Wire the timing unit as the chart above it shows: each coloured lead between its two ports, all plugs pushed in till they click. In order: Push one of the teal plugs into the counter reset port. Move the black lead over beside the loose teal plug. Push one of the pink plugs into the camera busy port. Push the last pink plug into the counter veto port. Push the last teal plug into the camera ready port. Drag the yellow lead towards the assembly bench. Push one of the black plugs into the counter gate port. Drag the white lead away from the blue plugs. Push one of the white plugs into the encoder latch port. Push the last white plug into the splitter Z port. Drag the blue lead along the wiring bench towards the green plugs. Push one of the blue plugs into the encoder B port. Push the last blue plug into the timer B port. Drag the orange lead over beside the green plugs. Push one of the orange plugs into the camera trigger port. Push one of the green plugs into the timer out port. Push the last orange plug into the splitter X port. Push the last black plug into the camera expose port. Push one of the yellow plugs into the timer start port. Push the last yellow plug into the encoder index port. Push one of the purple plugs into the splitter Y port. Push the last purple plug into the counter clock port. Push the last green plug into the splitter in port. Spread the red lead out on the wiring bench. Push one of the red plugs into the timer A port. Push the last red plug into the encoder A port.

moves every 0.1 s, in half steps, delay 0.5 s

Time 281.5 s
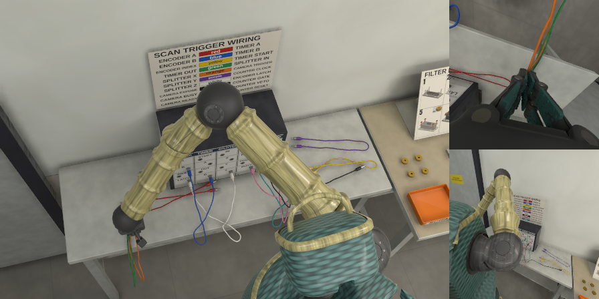C560 R435896401493597523403500474003e505749423

R469498587e514528536
R471502587e510532535
R471506587e509536532
R471510587e506540529
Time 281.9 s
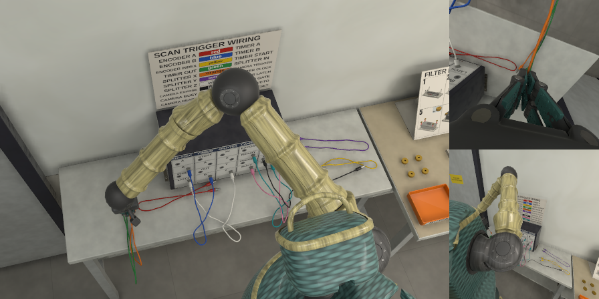C560 R429884418494597523403500474003e515746432

R472516585e500544527
R470524583502502501500e497548524
R475542574
R480560559
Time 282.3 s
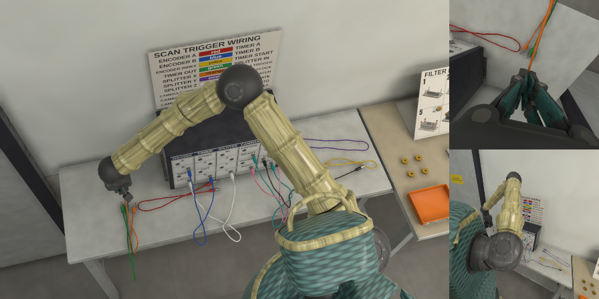C560 R423884438494597523403500474003e518753440

R490574524e481556509
R502582492
R511582464
R517574445499500502500e475524486
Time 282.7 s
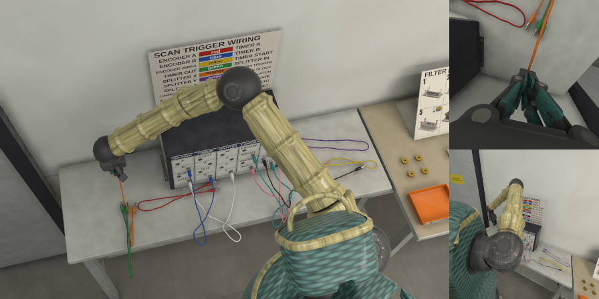C560 R417890456495597523403501475003e517764446

R521566437e477516485
R524560436e474514482
R520550448e478512483
R514536462500500500515e481512486
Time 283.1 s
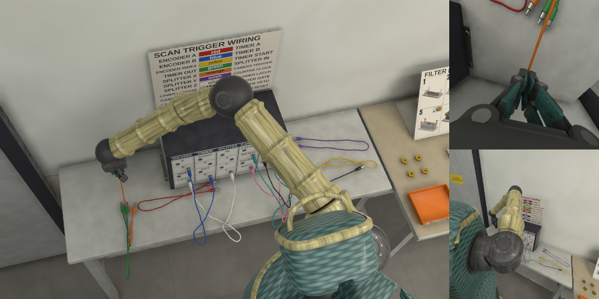C560 R416907457494597524403500475003e512775446

R506518479
hold
hold
R500498500
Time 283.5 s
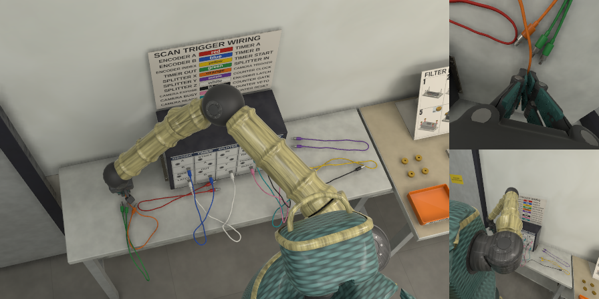C560 R421921444494597524403500475003e507778442

R501490498
R501480498
R500464500
R500450500500500500508e517470505
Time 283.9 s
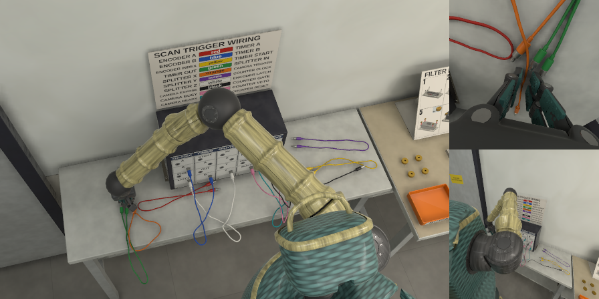C560 R422923441494597524403500475018e505779441

R500450500
R500460500
R500478500
hold
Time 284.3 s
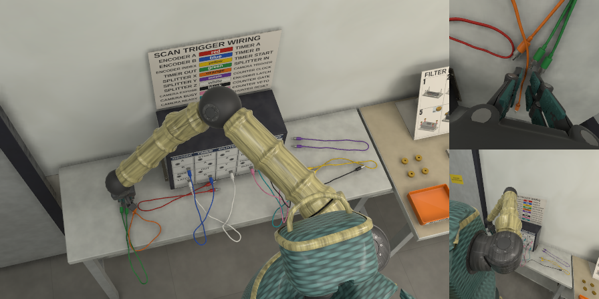C560 R422920441494597524403500475018e506777441

hold
R500500500
hold
hold
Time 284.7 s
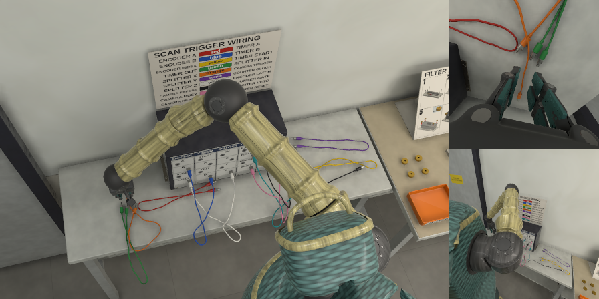C560 R422910441493597524403500475026e509770441

hold
hold
hold
hold
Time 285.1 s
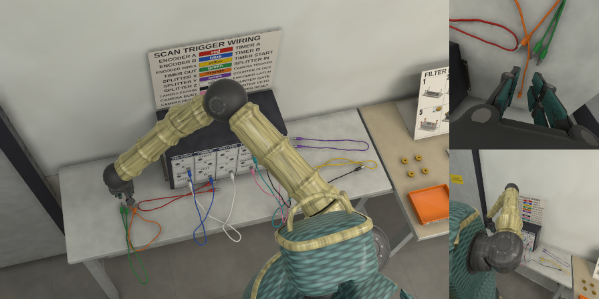C560 R422910441494597523403500475026e509770441

R493490515496504499500
R485482535489508496500
R474496565475518494500e534572559
R467520586464526493508e532616566
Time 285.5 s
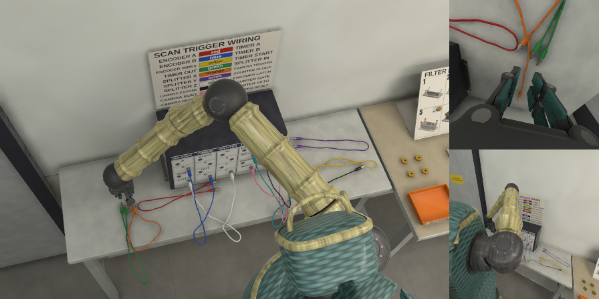C560 R422910441494597524403500475026e509770441

R475538574472520496500
R485540543485510500500
R491522514
R498506499
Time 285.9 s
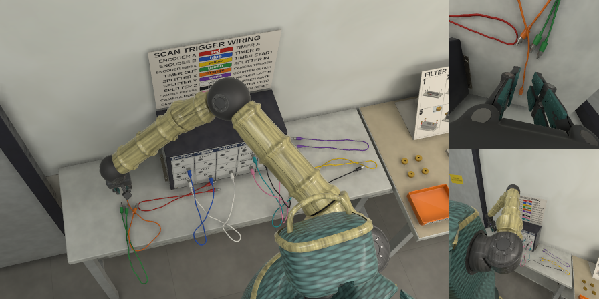C560 R419907446496598518402500480026e512772444

hold
R499502502500500500500
hold
hold
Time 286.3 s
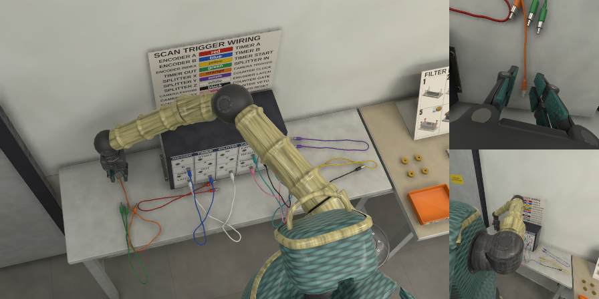C560 R414915460501600500400501492034e515793453

hold
hold
R500518500502480501491
R498536499502462501500
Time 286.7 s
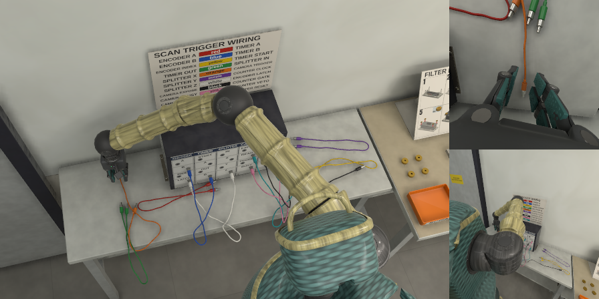C560 R414915460500600500400500492034e515793453

R497540497502472501500e498532501
R498532499e496528501
R500524500
R501518498
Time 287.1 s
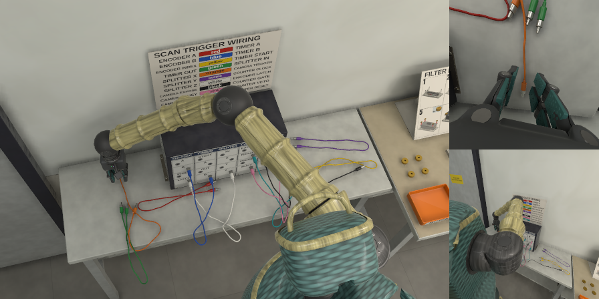C560 R414915460500600500401500490034e515793453

R501510498
R500506500500500500475
hold
hold
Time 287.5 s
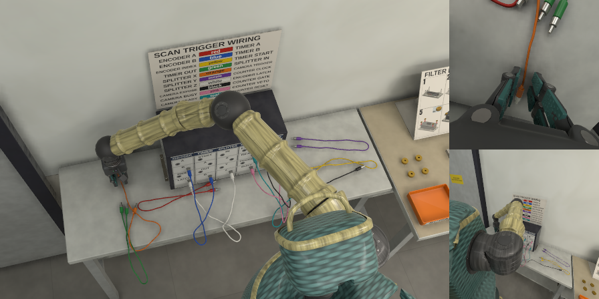C560 R414923460500600502404500474025e514799453

hold
R501500498
R501492498
R500482500
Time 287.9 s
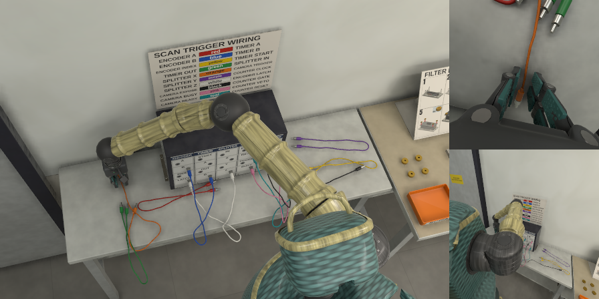C560 R414925460500600501404500474012e514801453

R500464500
R503448497e515464507
R511424493e524442509
R521404486e533422510
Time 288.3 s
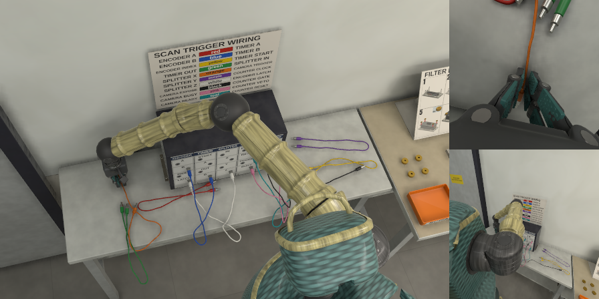C560 R414925460500600502404500474011e514801453

R535398473e543412511
R552404461e551410511
R566416453e558410509
R579432447e562416509
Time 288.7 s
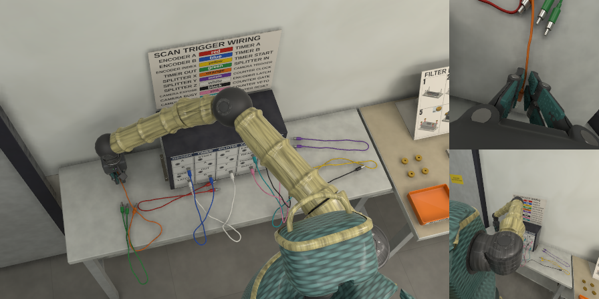C560 R414916459499600502403500474011e515795454

R589444441501502498500e561420504
R593454441e562424502
R600464445e563432500
R603472450e566438501
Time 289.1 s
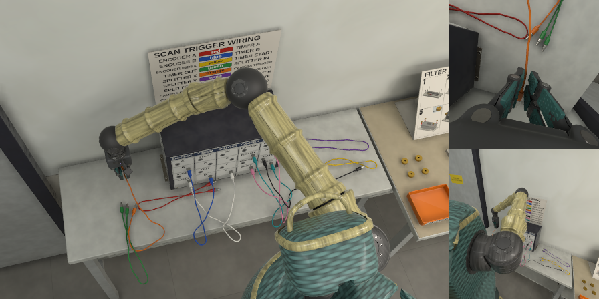C560 R423895453499600502403499474011e524776456

R611480459e568446502
R615488466e572452503
R616494475501502498500e575462506
R617498486e581468510
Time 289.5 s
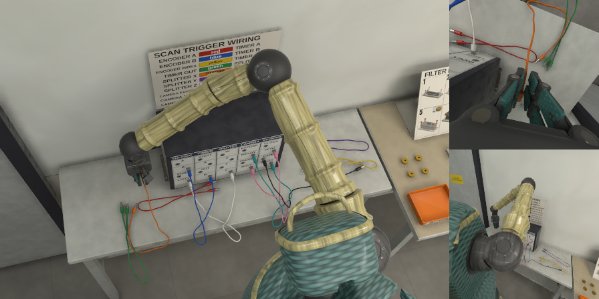C560 R446882439498600503403499475011e541754457

R620502497e583472509
R620506503e585478509
R620510510500502500500e591486511
R619514515e593492510
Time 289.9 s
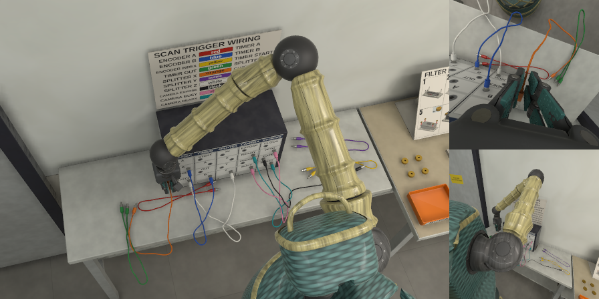C560 R471879431499600504403499475011e557743457

R617516521e598498509
R614520524e598506509
R610530531e593516512
R599542539e581526514
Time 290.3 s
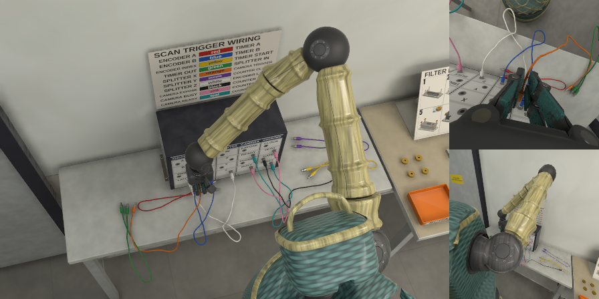C560 R497880432498600504403499476011e577738459

R574560546e552540520
R547572550e520548525
R523564542e497544522
R504546528502500499500e486532519
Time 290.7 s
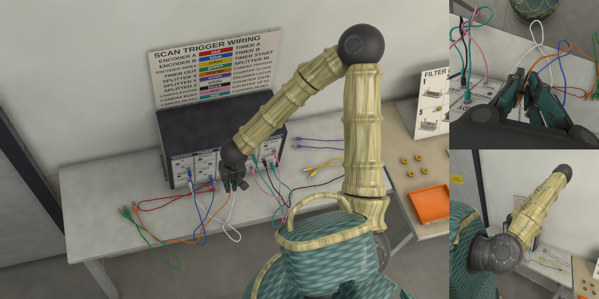C560 R522885437498600504403499476011e599739462

R498522514
R499506504
R499498502
hold
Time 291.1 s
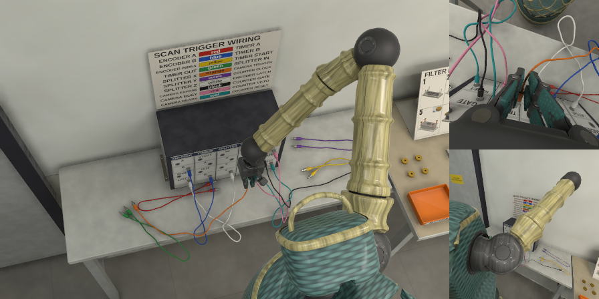C560 R534898446499600503403499476011e607746466

hold
hold
hold
hold
